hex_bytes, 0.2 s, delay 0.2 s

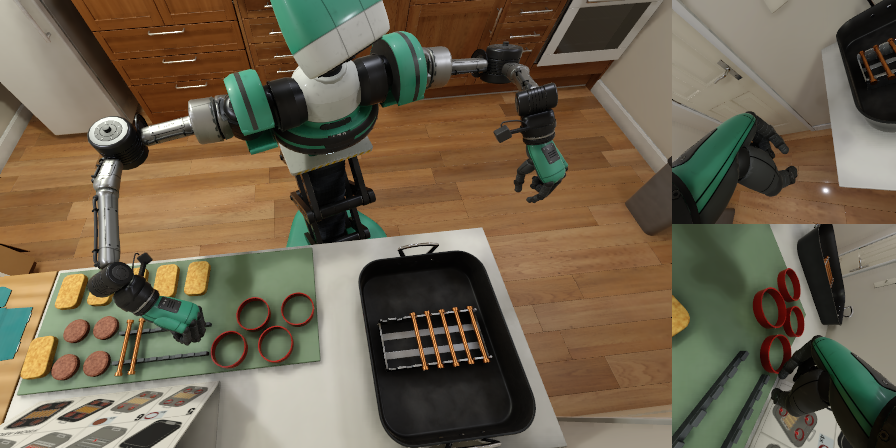R -356 764 153, -5 88 -48, 99 10 9, 6, tips 15 32 125, 15 62 126, 6 44 74, -10 40 66, -21 39 59. L 445 643 462, 0 100 0, -53 0 85, 10, tips 15 -29 124, 15 -64 125, 7 -44 74, -10 -40 66, -21 -39 59. Base. Camera 846, -2 86 51, 100 2 0

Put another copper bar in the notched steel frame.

8715C78778597FC7D0EEF800800800800800800800800800800800800800800800800800800800800800E42800800800800800800800800800800800800800800800800800800
